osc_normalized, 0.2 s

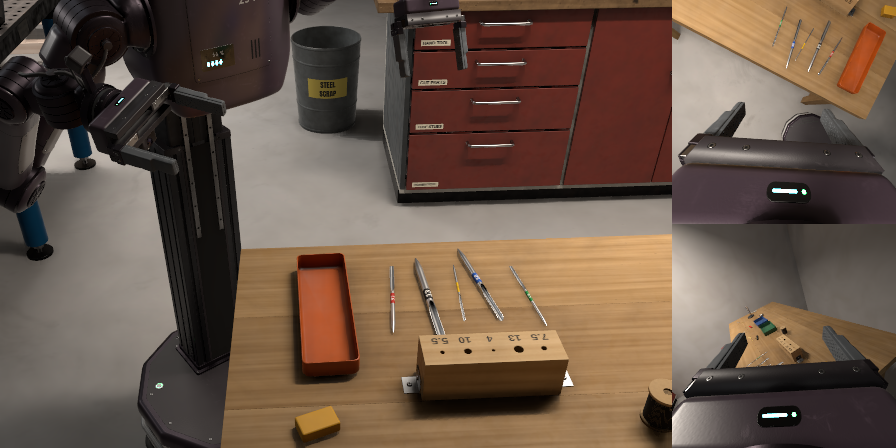R 459 -247 358, 87 49 -7, 46 -85 -25, 110. L 365 279 298, 41 -14 -90, -22 -97 5, 110. Camera 1222 -595 761, -66 50 -55, 61 79 0

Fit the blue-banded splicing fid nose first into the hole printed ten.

[-0.001, -0.004, 0.000, 0.000, 0.000, 0.000, -1.00, 0.003, 0.015, -0.027, -0.004, -0.028, -0.028, -0.27]
